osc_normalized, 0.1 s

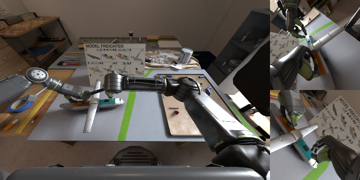R 412 141 107, -1 0 -100, 88 47 -1, 5, tips 15 37 124, 23 57 125, 6 57 125, -10 40 66, -21 39 60. L 393 325 78, -1 0 -100, -9 100 0, 13, tips 17 -27 107, 17 -65 108, 6 -45 63, -10 -43 56, -22 -42 51. Base. Head 0 49. Camera 99 3 534, 65 0 -76, 0 -100 0

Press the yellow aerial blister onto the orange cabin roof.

[0.000, 0.000, -0.027, 0.000, 0.000, 0.000, 0.90, 0.000, 0.000, 0.000, 0.000, 0.000, 0.000, 0.000, 0.000, 0.000, 0.000, 0.000, 0.000, 0.000, 0.000, 0.000, 0.002, -0.002, -0.006, 0.006, 0.001, 0.007, 1.00, 0.000, 0.000, 0.000, 0.000, 0.000, 0.000, 0.000, 0.000, 0.000, 0.000, 0.000, 0.000, 0.000, 0.000, 0.000, 0.000, 0.000, 0.000, 0.000, 0.000]
